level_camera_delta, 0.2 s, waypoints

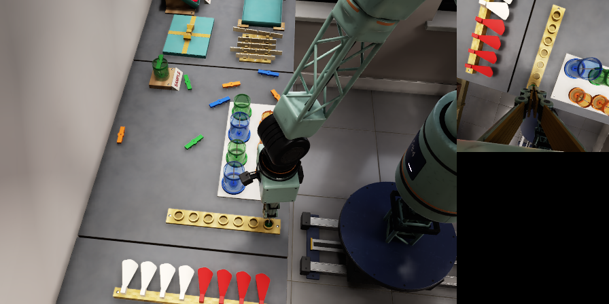R 114 1054 504, 0 100 0, -7 0 100, 1. Base. Camera 1979, 0 84 55, 100 0 0

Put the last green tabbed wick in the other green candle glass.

R500480504500500500499 B500500500
